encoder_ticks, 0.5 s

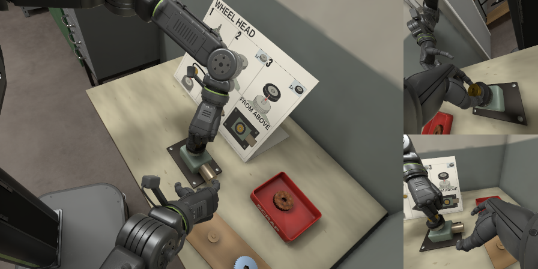R joints 18 67 -38 126 45 -35 80, 465 -170 943, 9 70 -71, 99 -13 0, 45, tips 12 -1 105, 13 79 105, 5 36 62, -9 34 55, -18 33 50. L joints 84 11 -101 65 127 -69 -84, 500 -40 916, 1 1 -100, 60 80 1, 17, tips 16 -19 105, 13 -59 105, 5 -38 53, -8 -36 47, -18 -35 43. Torso joints 740. Base. Camera 374 -377 1458, 21 53 -82, 96 -25 9
2254,2813,1619,3487,2560,1649,2953,45,12,-1,105,13,79,105,5,36,62,-9,34,55,-18,33,50,3002,2175,904,2783,3490,1261,1091,17,16,-19,105,13,-59,105,5,-38,53,-8,-36,47,-18,-35,43,740,0,0,2048

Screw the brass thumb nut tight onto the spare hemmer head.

2252,2812,1618,3485,2557,1651,2953,45,12,-1,105,12,79,105,5,36,62,-9,34,55,-18,33,50,3159,2268,678,3093,3293,1753,1839,22,15,-15,105,13,-62,106,5,-37,56,-8,-35,49,-18,-35,45,742,0,0,2048
